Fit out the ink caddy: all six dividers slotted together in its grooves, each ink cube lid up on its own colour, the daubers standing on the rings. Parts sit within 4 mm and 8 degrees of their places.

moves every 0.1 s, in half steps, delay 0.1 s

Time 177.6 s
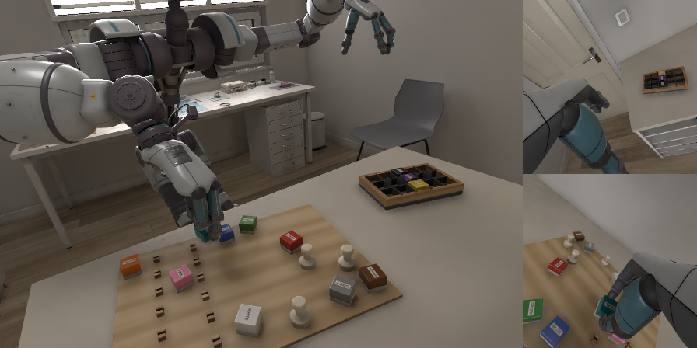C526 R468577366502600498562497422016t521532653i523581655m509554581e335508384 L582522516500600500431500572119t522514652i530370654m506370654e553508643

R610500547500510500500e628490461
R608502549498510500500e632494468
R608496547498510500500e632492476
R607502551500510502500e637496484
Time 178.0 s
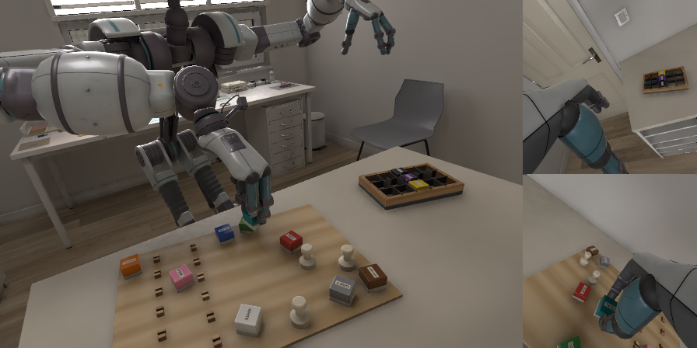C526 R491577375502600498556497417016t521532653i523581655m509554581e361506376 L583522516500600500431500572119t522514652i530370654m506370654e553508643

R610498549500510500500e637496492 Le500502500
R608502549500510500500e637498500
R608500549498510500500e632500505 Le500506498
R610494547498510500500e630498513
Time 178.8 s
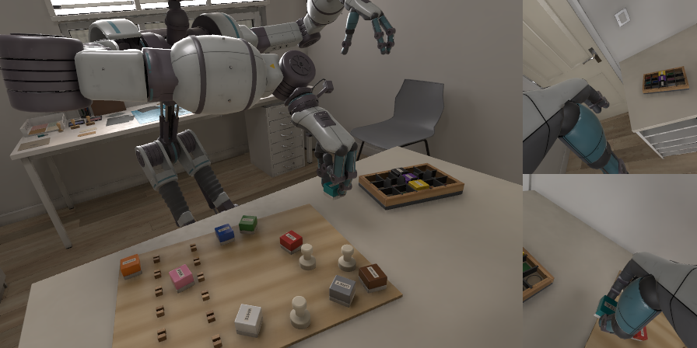C526 R537577396501600498543498410016t521532653i523581655m509554581e422506379 L583522516500600500431500572119t522514652i530370654m506370654e553508643

R608500547498510498500e617506547
R608500549498510498500e611508552
R608498547498510498500e612508560
R608500549498510500500e612506568
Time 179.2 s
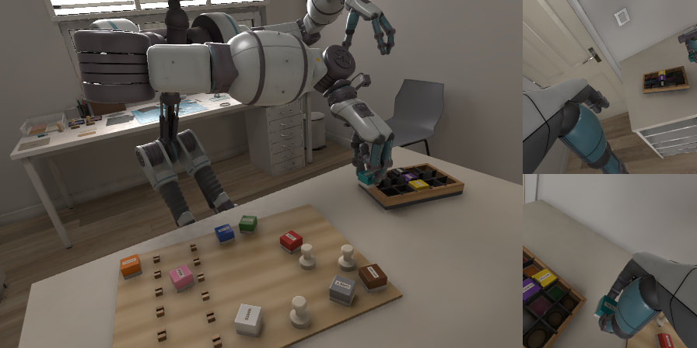C526 R556577405501600498536498407016t521532653i523581655m509554581e439507387 L583523516500600500431500572119t522514652i530370654m506370654e553508643

R608500549498510500500e610508576
R608500549498510498500e607510581
R608500547498510498500e598512585
R608500547498510498500
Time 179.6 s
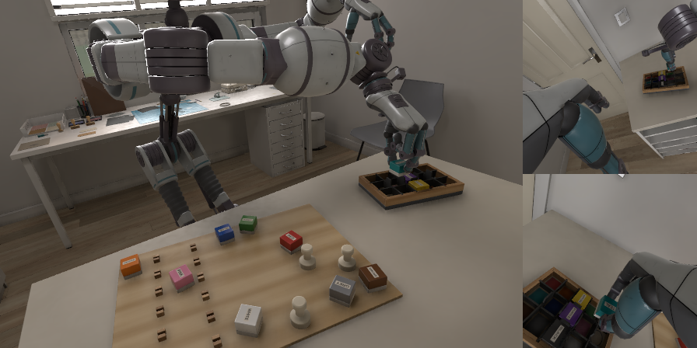C526 R578577415500600498529498404016t521532653i523581655m509554581e462508402 L583522516500600500431500572119t522514652i530370654m506370654e553508643

R604502546498510498500e590538600
R595508542497510497500e580540602
R573520531
R544524516497504497500
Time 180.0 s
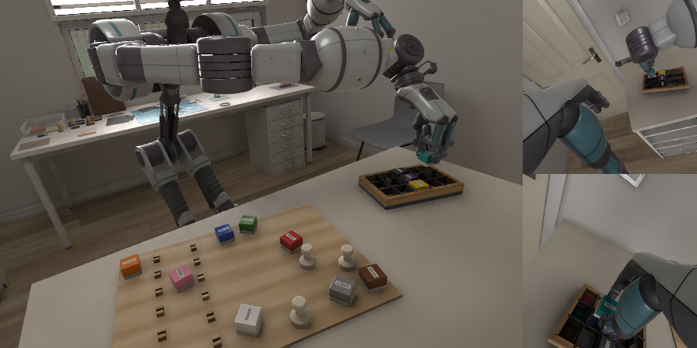C526 R599578425499600498522498403016t521532653i523581655m509554581e481514422 L583523516500600500431500572119t522514652i530370654m506370654e553508643

R516522504
hold
hold
hold
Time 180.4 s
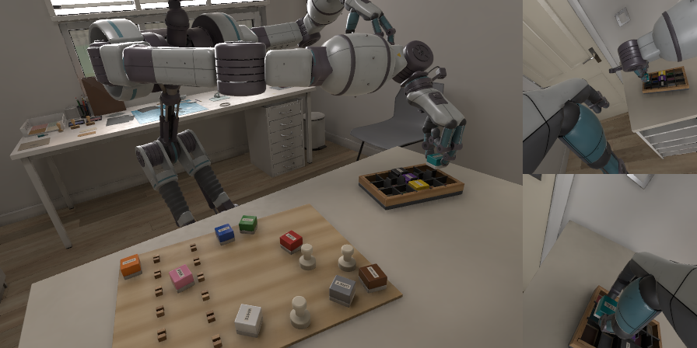C526 R605582427500600497520497402016t521532653i523581655m509554581e486517430 L583523516500600500431500572119t522514652i530370654m506370654e553508643

hold
hold
hold
R500502500
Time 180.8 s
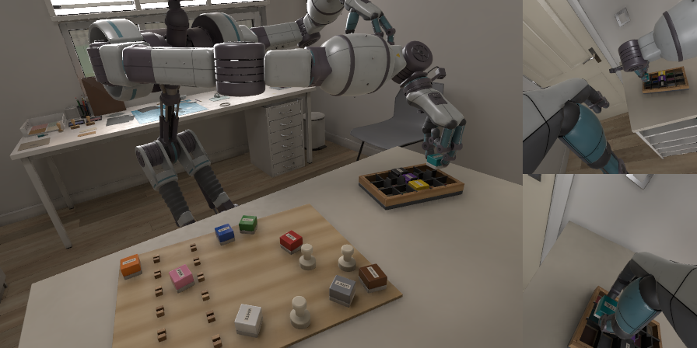C526 R605582427501600497520497402016t521532653i523581655m509554581e486517430 L583523516500600500431500572119t522514652i530370654m506370654e553508643

R500506498502502500500
R500508498504504501500
R501510496
R500510498502502500500
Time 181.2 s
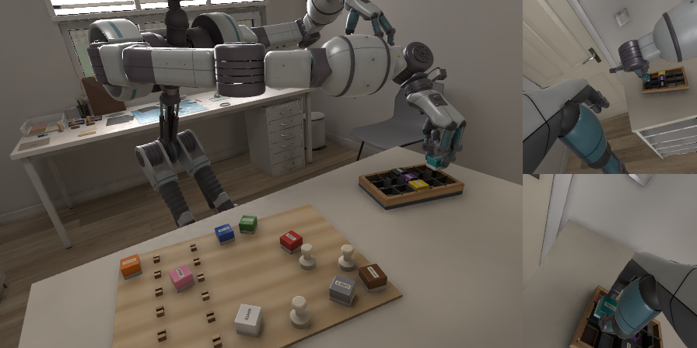C526 R605583427500600498519498402016t521532653i523581655m509554581e486518430 L583523516500600500431500572119t522514652i530370654m506370654e553508643

R500512498
R500510500
R500510500
R500510500
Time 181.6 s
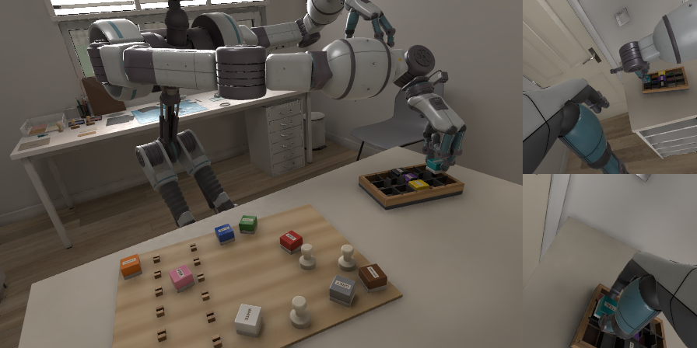C526 R605585426500600499518499402016t521532653i523581655m509554581e486520431 L583523516500600500431500572119t522514652i530370654m506370654e553508643

R500512500
R500512500
R500512500
R500510500
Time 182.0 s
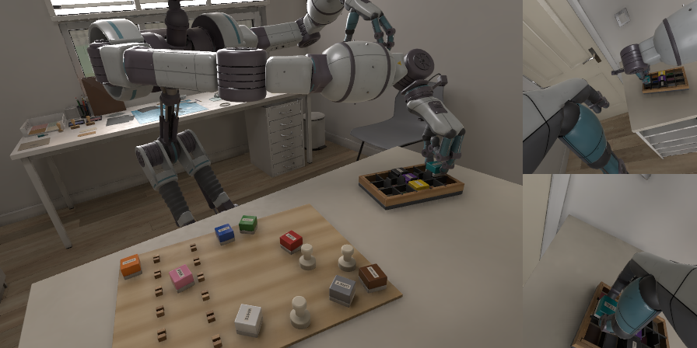C526 R605587427500600499518499402016t521532653i523581655m509554581e486521431 L583523516500600500431500572119t522514652i530370654m506370654e553508643

R500510500
R500510500
R500510500
R500508500
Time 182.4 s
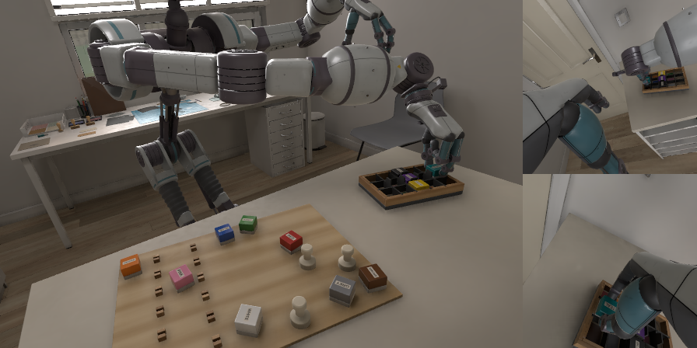C526 R605590426500600499518499402016t521532653i523581655m509554581e486522431 L583523516500600500431500572119t522514652i530370654m506370654e553508643

hold
hold
hold
R500500500t501504499i501496499
R500502500t500501500i500499500
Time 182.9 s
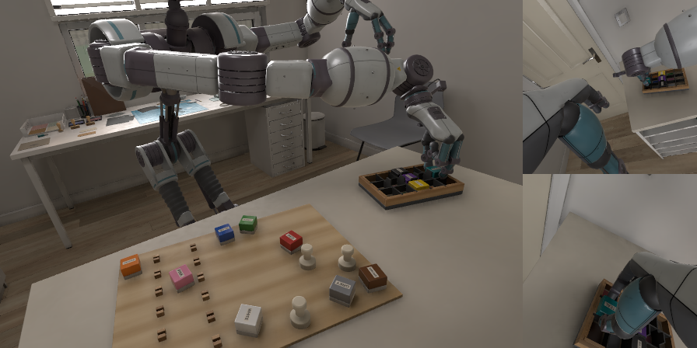C526 R605590427500600499518499402016t521532653i523582655m509554581e486523431 L583523516500600500431500572119t522514652i530370654m506370654e553508643

Rt500499500i500501500
hold
Rt500499500i500501500
R500498500t500499500i500501500
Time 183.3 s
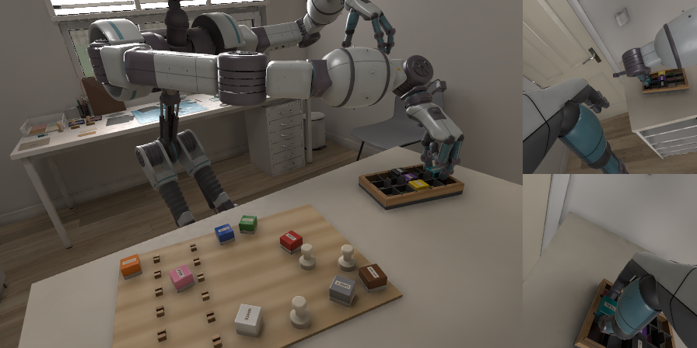C526 R605591426500600499518499402018t521530654i523583655m509554581e486523431 L583523516500600500431500572119t522514652i530370654m506370654e553508643

R500486500t500495500i499505500m500500501
R498470498t500495500i499507500m500500505e499478494
R489448493500494500500t500497500i499505500m500500508e486464472
R476434486500486500500m500500508e471458448
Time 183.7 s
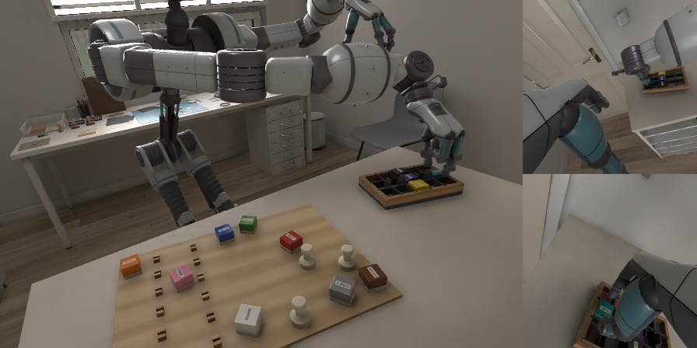C526 R605587426500600499518499402025t521526653i522589655m509554585e486521431 L583523516500600500431500572119t522514652i530370654m506370654e553508643

R456446476502474500500m500500503e447466418
R440472466502466502500m500500503e424480401
R431494462502462500500m500500503e413492396
R429500461502460500500e405496401
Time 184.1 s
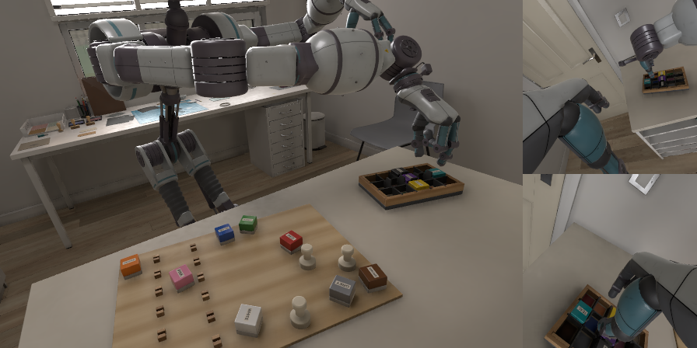C526 R596578421500600498537498407026t521526653i522590655m509554591e476514416 L582523516500600500431500572119t522514652i530370654m506370654e553508643

R431502462504458501500e405496411
R430502464503458503500e401498418
R430500464502460500500e404500427
R428504463502460500500e400502433
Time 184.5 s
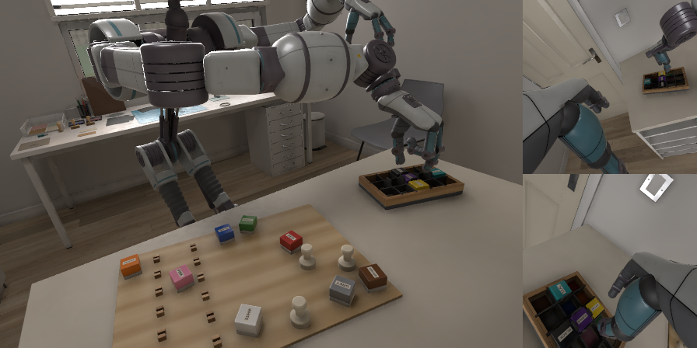C526 R580578413501600499564499423026t521526653i522590655m509554593e453513395 L583523516500600500431500572119t522514652i530370654m506370654e553508643

R429502461502460500500e397500438
R431502460504460501500e401504447
R431502462502460500500e398504451
R431500462502458500500e403502458
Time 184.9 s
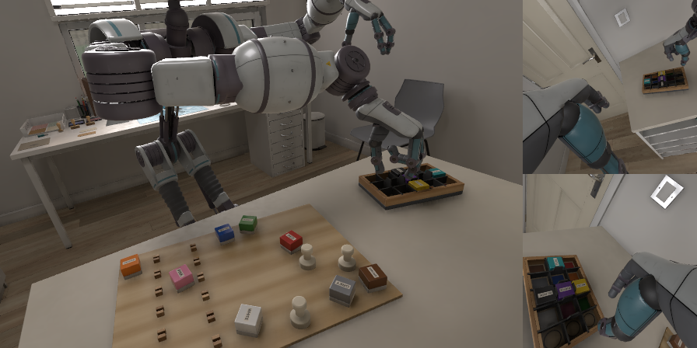C526 R568578406501600499581499441026t521526653i522590655m509554593e438513386 L583522516500600500431500572119t522514652i530370654m506370654e553508643

R428504463502458500500e402504462
R431498460502460500500e405500468
R431502460502460500500e410502474
R431502462502460500500e415502479
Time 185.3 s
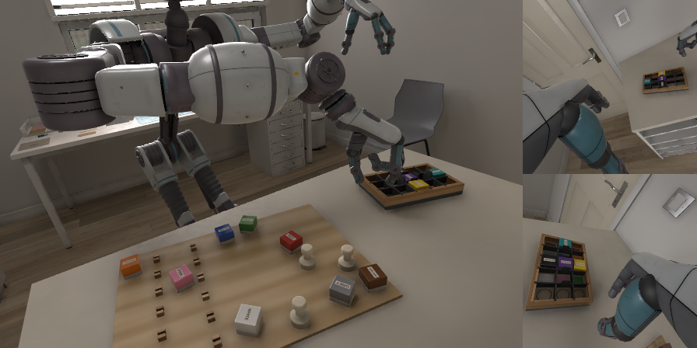C526 R554578398501600499594499466026t521526653i522590655m509554593e419513378 L583522516500600500431500572119t522514652i530370654m506370654e553508643

R431504460502460500500e414504483
R431502460502460500500e421506486
R431502460502460500500e426506490
R431504462502460500500
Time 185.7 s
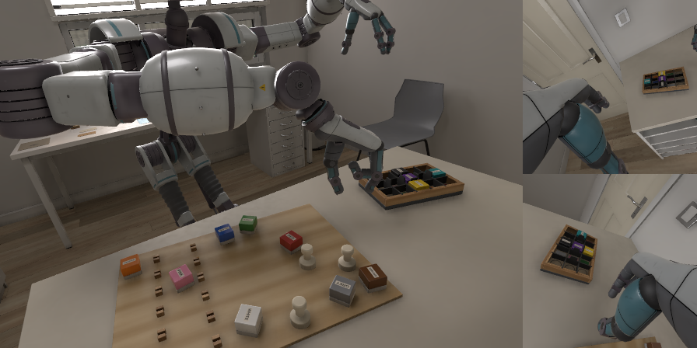C526 R538578390501600500600499497026t521526653i522590655m509554593e398514374 L583523516500600500431500572119t522514652i530370654m506370654e553508643

R431500462502458498500
R431502462502458500500
R431504460502460500500
R433504460502460500500
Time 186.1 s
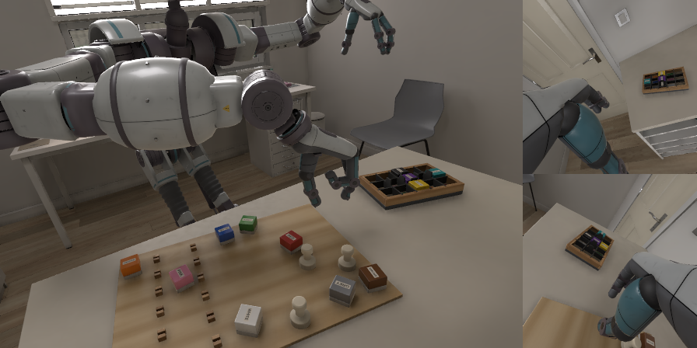C526 R526578383502600500598498522026t521526653i522590655m509554593e388517374 L583522516500600500431500572119t522514652i530370654m506370654e553508643

R431504460502460500500e461514501
R433502460500460502500
R435502463500462502500
R442504468502466502500
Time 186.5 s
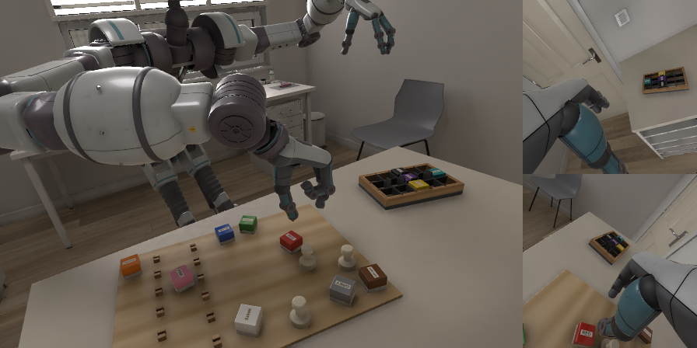C526 R513578375503600501588497548026t521526653i522590655m509554593e379520374 L583522516500600500431500572119t522514652i530370654m506370654e553508643

R456502476502474500500
R475502484502484500500
R489502493500492502500
hold
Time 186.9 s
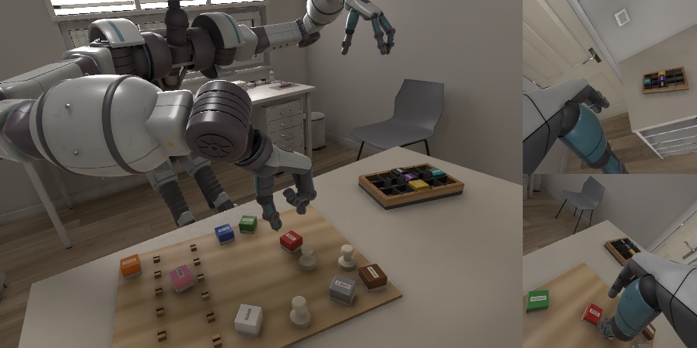C526 R505578371503600502579496561026t521526653i522590655m509554593e375522374 L583522516500600500431500572119t522514652i530370654m506370654e553508643

hold
R500510502
R501520506
R502538511e502510500
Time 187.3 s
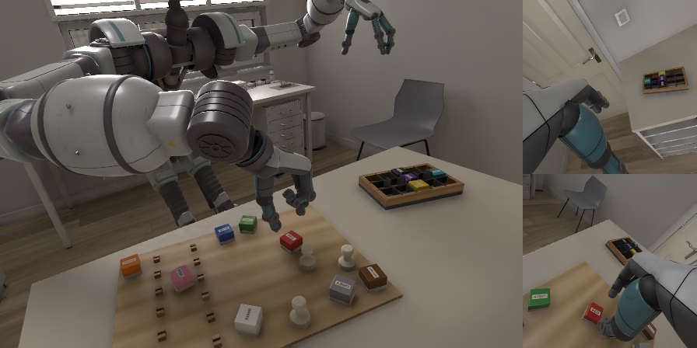C526 R505579371502600502579497562026t521526653i522590655m509554593e376522374 L583523516500600500431500572119t522514652i530370654m506370654e553508643

R506550512500498500500e506514501
R504556509e506518501
R503550505t500503500i500496500
R500540502t501506500i501493500
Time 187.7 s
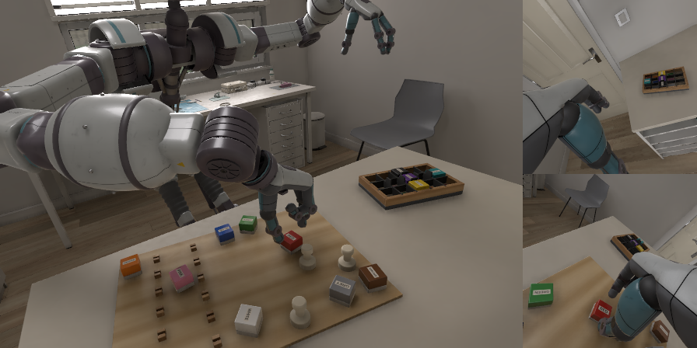C526 R506589373502600502578497562026t521526653i522590655m509554593e377525375 L583523516500600500431500572119t522514652i530370654m506370654e553508643

R498526502t500506500i501493500
Rt500505500i501493500
R500504500t500505500i501493500
Rt500502499i500496499
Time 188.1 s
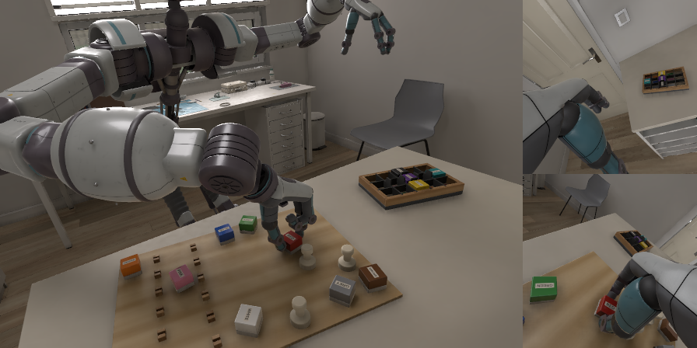C526 R506593374502600502578497562016t521531654i523582656m509554593e377528375 L583522516500600500431500572119t522514652i530370654m506370654e553508643

Rt501506498i501494498m500500497
Rm500499496
Rt501508499i501493499
Rm500500496
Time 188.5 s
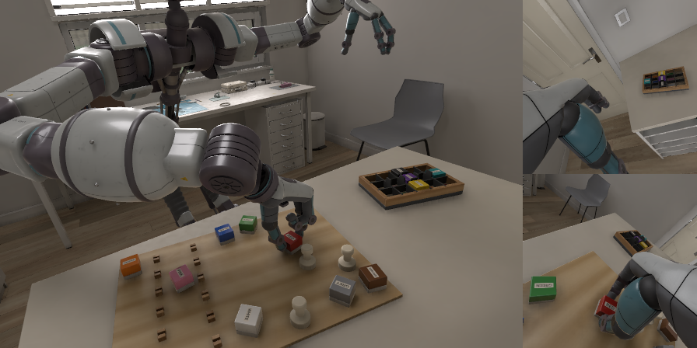C526 R506593374502600502578497562016t522531653i523582655m509554590e377528375 L583523516500600500431500572119t522514652i530370654m506370654e553508643

R500492500
R500482500i501493498m500500496
R502460500m500500496
R505436503e501470496
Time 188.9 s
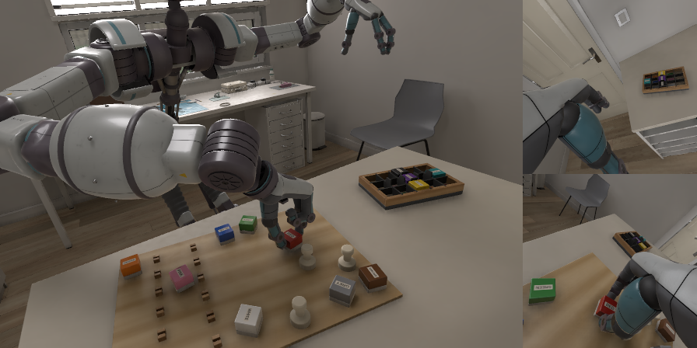C526 R506591374503600502578497562015t521532654i523581655m509554585e377527375 L583523516500600500431500572119t522514652i530370654m506370654e553508643

R526426512502504500500m500501497e517466496
R560436526502508500500e546472496
R588462538500512500500e570484497
R603484542500514500500e582490500
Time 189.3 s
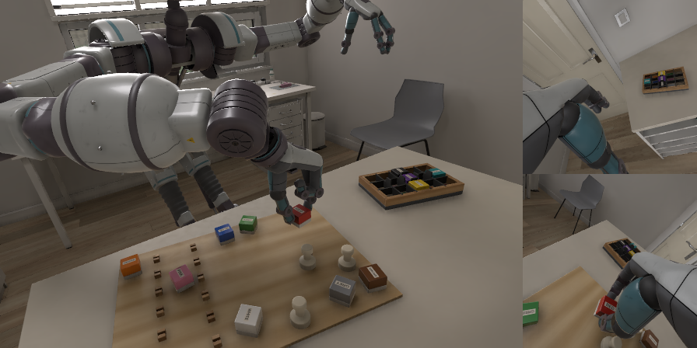C526 R513578377502600502580497559016t521532654i523581655m509555582e380522374 L582522516500600500431500572119t522514652i530370654m506370654e553508643

R605498544500514500500e585494503
R606500546498514500500e587496507
R604500546498514498500e590494510
R604498546498514498500e589492514
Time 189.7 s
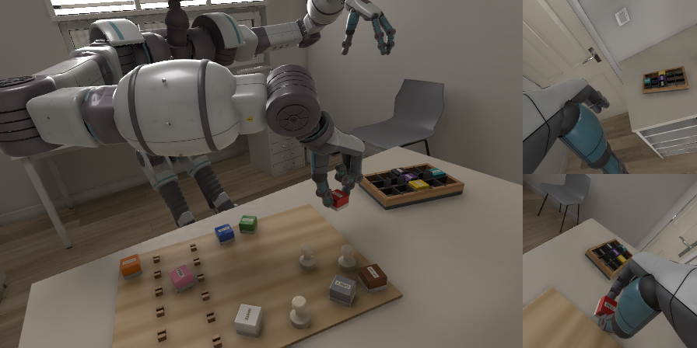C526 R537577387502600502587497550016t521532654i523581655m509555582e403520375 L583522516500600500431500572119t522514652i530370654m506370654e553508643

R605500544498514498500e590492518
R605500544498514498500e589494522
R605500544498514498500e590492526
R604502546498514498500e591492531
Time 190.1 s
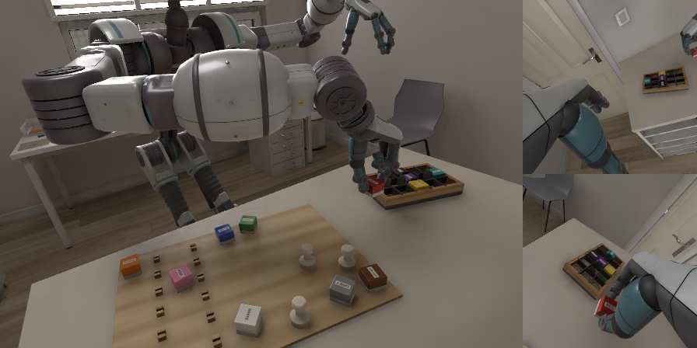C526 R558577396502600502591498541016t521532654i523581655m509555582e421518380 L583523516500600500431500572119t522514652i530370654m506370654e553508643

R606500546498514498500e594490536
R605500544498514498500e598490540
R605500544498514498500e596492546
R605498544498514498500e595492552
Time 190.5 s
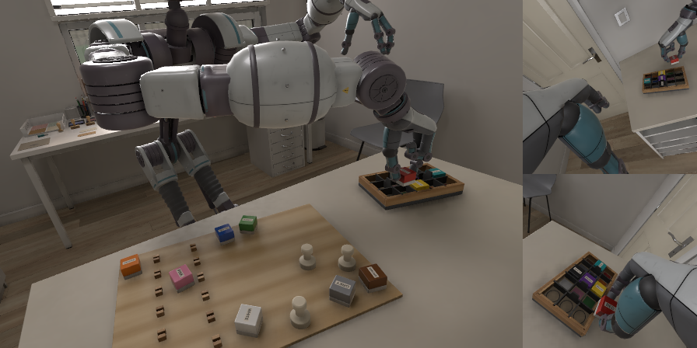C526 R579577405502600502595497532016t521532654i523581655m509555582e441516388 L583523516500600500431500572119t522514652i530370654m506370654e553508643

R604500546498514498500e597494559
R604504546498514498500e594496566
R598512540497514497500
R583526533497512497500
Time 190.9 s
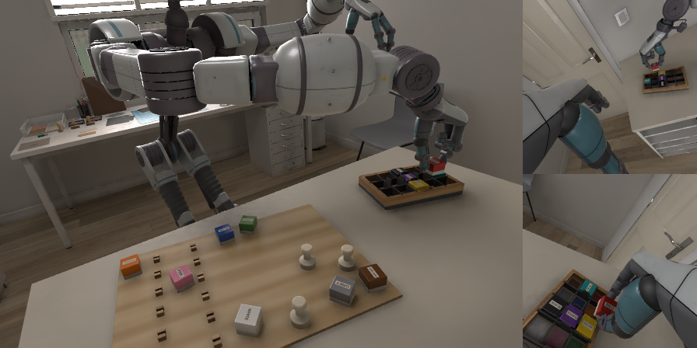C526 R598577413502600502597497525016t521532654i523581655m509555582e456516397 L583522516500600500431500572119t522514652i530370654m506370654e553508643

R554538522
R524538510
R504528499
hold
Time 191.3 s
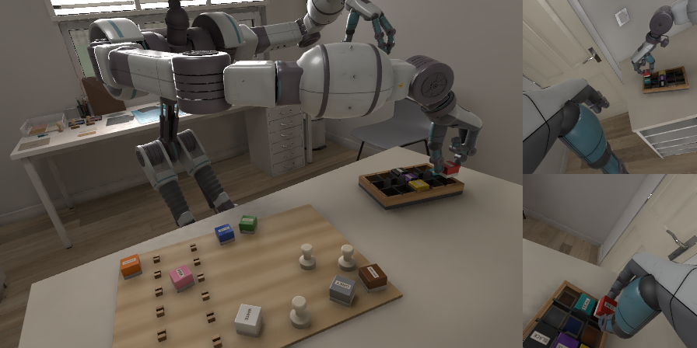C526 R607584418503600501598497521016t521532654i523581655m509555582e467519408 L583523516500600500431500572119t522514652i530370654m506370654e553508643

hold
R500500502500502500500
hold
hold
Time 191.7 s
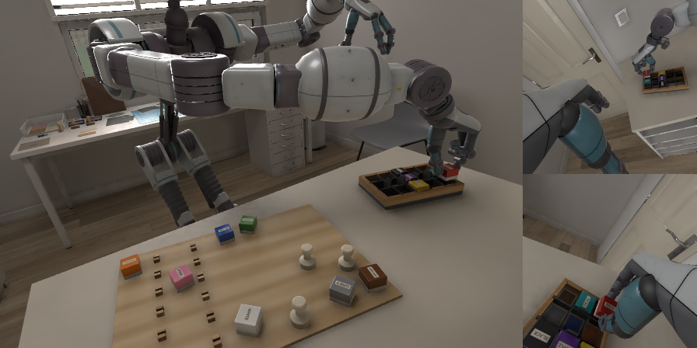C526 R607584417503600501598497520016t521532654i523581655m509555582e467520407 L583523516500600500431500572119t522514652i530370654m506370654e553508643

R500500498
R502502498500500502500
R504504501497502503500
R503508503
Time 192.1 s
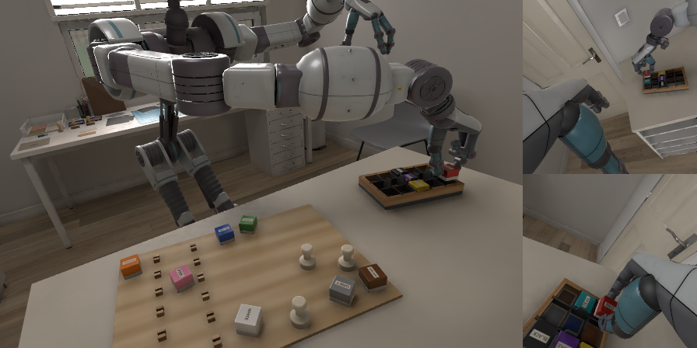C526 R607585417502600501598498520016t521532654i523581655m509555582e467520408 L582522516500600500431500572119t522514652i530370654m506370654e553508643

R502508502
R500510500
R500510500
R500510500
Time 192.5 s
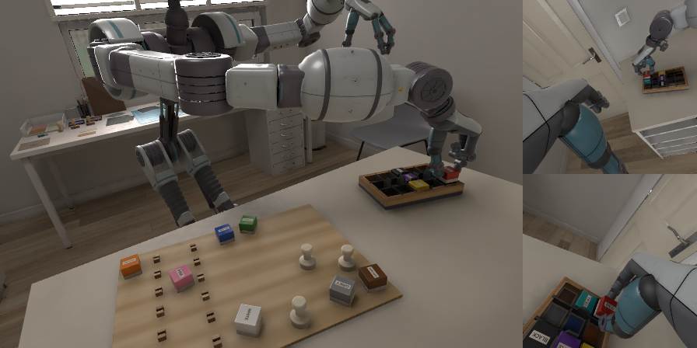C526 R607587417502600500598499519016t521532654i523581655m509555582e468520409 L583523516500600500431500572119t522514652i530370654m506370654e553508643

R500510502
R500510502e502498498
R500510500
R500508500
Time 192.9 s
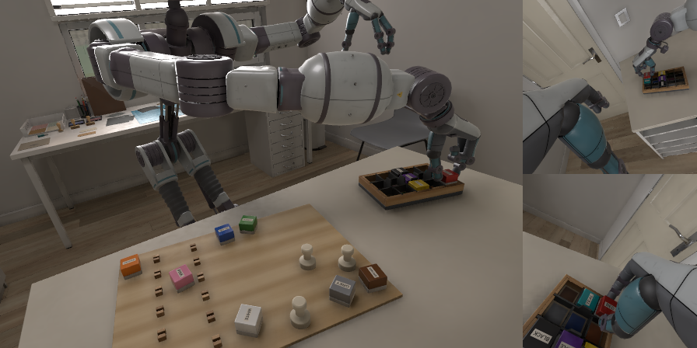C526 R607589418502600500598499519016t521532654i523581655m509555582e468521409 L583523516500600500431500572119t522514652i530370654m506370654e553508643

R502506500
hold
R500502500
hold
hold
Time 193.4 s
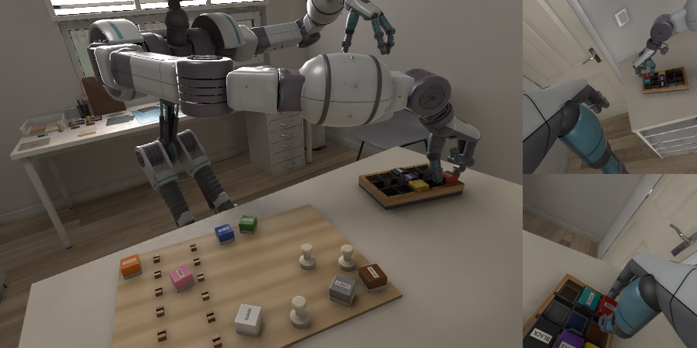C526 R608590418502600500598498519016t521531654i523581655m509555582e469522409 L583523516500600500431500572119t522514652i530370654m506370654e553508643

R500504500t501504499i500497499
Rt500499500i500499500
Ri500501500
hold
Rt500499500i500502500
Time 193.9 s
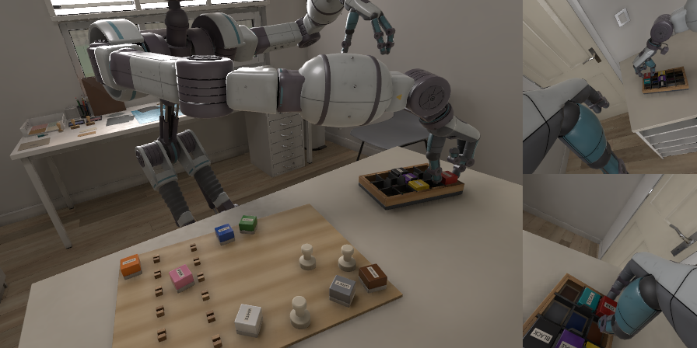C526 R607590418502600500598498519018t521529654i523582655m509555582e469522409 L582522516500600500431500572119t522514652i530370654m506370654e553508643

Ri500502500
R500492500t500496500i499507500m500500501
R498476500t500494499i498510500m500499505
R489450495500504500500t500496500i499508500m500500507
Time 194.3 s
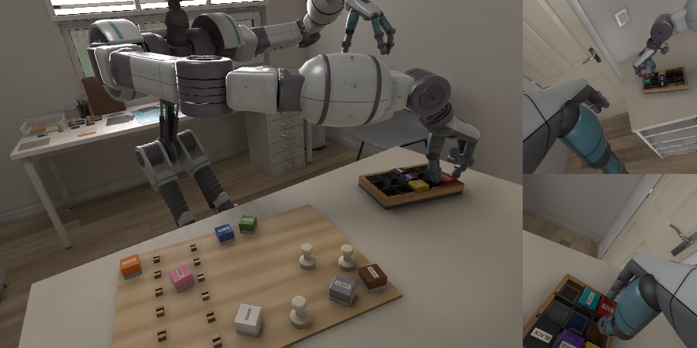C526 R607588418502600500598498519025t521526654i522588655m509554583e468521408 L583523516500600500431500572119t522514652i530370654m506370654e553508643

R469436491500508500500t500500499i499502500m500500508
R435444481500514500500t500502500i500499500m500500506e434444438
R405470475502518500500e408448424
R389488467502520500500e396454423
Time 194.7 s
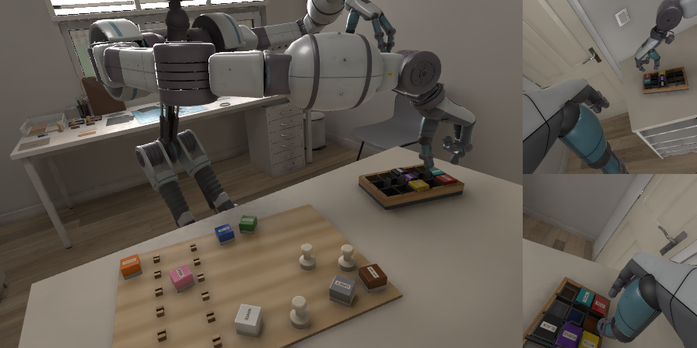C526 R599578415502600499599498512026t521526653i522590655m509554591e462514402 L583523516500600500431500572119t522514652i530370654m506370654e553508643

R386498468502522500500e395466431
R386500468502522502500m500501501e396466442
R386504470502522502500e399476449
R388498469502522500500e398476454
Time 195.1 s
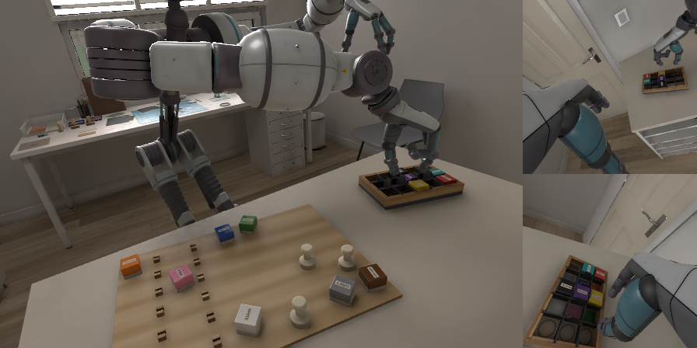C526 R576578408502600498600498496026t521526653i522590655m509554592e440506387 L583523516500600500431500572119t522514652i530370654m506370654e553508643

R386504470502522502500e400484461
R388500469502522502500e401484467
R388498469502522502500e398490471 Le502502498
R388504471502524502500e399496475
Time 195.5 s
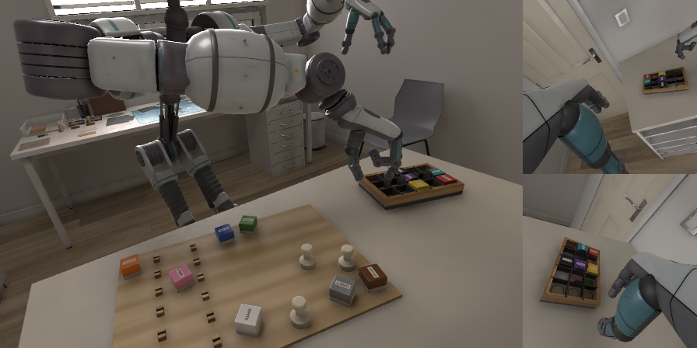C526 R554577402502600498598497481026t521526653i522590655m509555593e419501379 L583522516500600500431500572119t522514652i530370654m506370654e553507643

R388504469502524502500e396498479 Le503508497
R390498469502522500500e397494485
R386506470502522502500e398500489
R388496469500522502500
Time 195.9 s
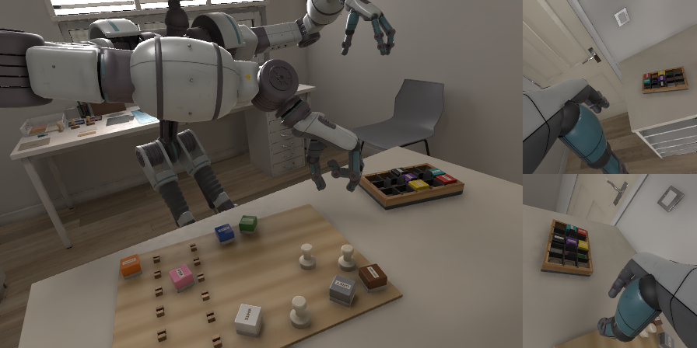C526 R531578396502600499594497465026t521526653i522590655m509555593e398501374 L583523516500600500431500572119t522514652i530370654m506370654e553508643

R388500469500522502500
R388502469502522502500e393504503
R389500467502524502500e396504507
R389500467500524502500e395504513 Le503504497
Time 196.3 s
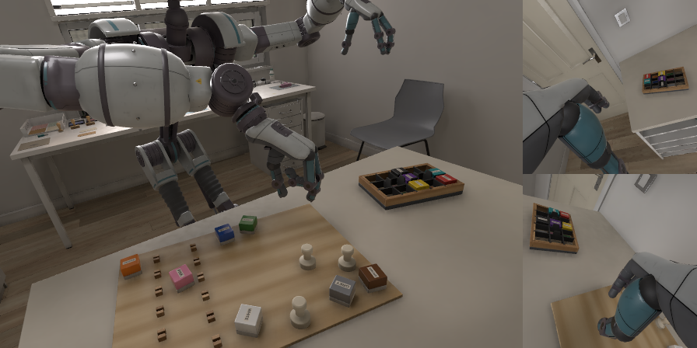C526 R508578390502600499587497451026t521526653i522590655m509555593e375502374 L583523516500600500431500572119t522514652i530370654m506370654e553508643

R388500469500522502500e391508519
R391494467500522500500e390506524
R386504468502524502500e397510528
R388502469500524502500
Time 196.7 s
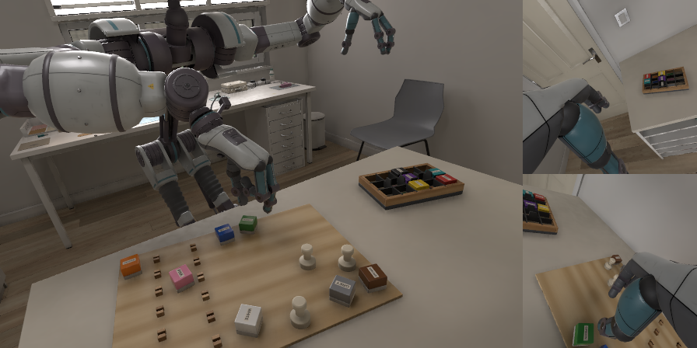C526 R485578383502600498578497437026t521526653i522590655m509555593e353504378 L582523516500600500431500572119t522514652i530370654m506370654e553508643

R390498469500522502500
R388500469500522502500
R389500467500522502500
R388500469500524500500
